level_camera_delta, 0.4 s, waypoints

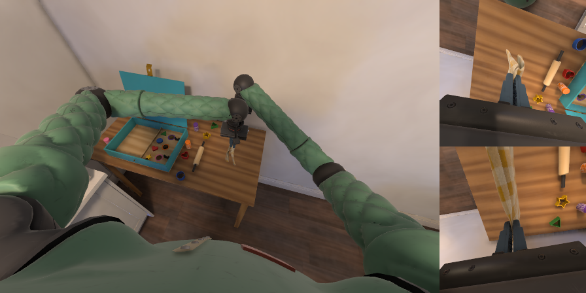R 103 610 628, 0 100 0, -97 0 22, 4. L 61 607 464, 0 100 0, -98 0 22, 3. Base. Camera 871, 0 80 60, 100 0 0

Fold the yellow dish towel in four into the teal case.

R500500501500500500502 L500501500500500500497 B500500500
